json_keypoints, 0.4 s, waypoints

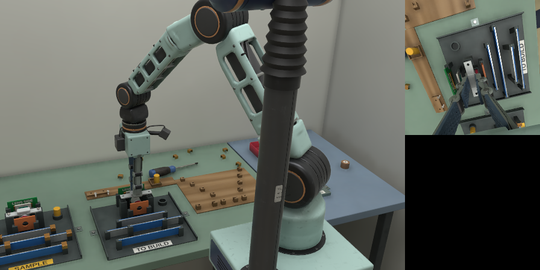R 438 241 91, 0 1 -100, -100 0 0, 16. Base. Camera -694 529 803, 83 -36 -43, -38 -92 3
{"arm": {"points": [438.0, 239.9, 211.3, 456.0, 240.4, 91.3, 420.4, 240.6, 91.3]}, "base": [0.0, 0.0, 0.000]}

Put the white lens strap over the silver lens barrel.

{"arm": {"points": [438.5, 239.2, 202.7, 448.6, 239.7, 82.7, 428.6, 239.8, 82.7]}, "base": [0.1, 0.0, 0.000]}
